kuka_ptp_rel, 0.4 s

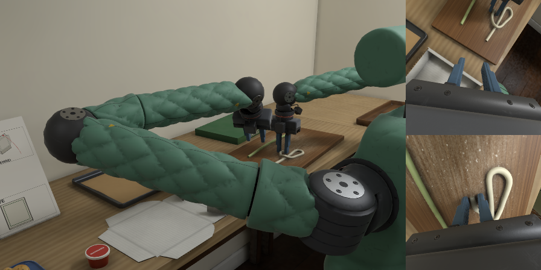R joints 117 59 -116 124 -80 81 -45, 628 -277 33, 0 0 -100, -96 -29 0, 19. L joints 106 40 -87 135 -96 63 44, 548 -45 156, 30 -49 -82, -85 -53 0, 35. Torso joints 546. Camera -317 882 599, 73 -60 -32, -64 -77 -2

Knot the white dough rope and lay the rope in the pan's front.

R: PTP_REL {A1 5.04, A2 4.10, A3 1.05, A4 1.25, A5 3.99, A6 4.73, A7 1.79}
L: PTP_REL {A1 0.04, A2 -0.12, A3 0.01, A4 0.02, A5 -0.04, A6 0.05, A7 0.14}
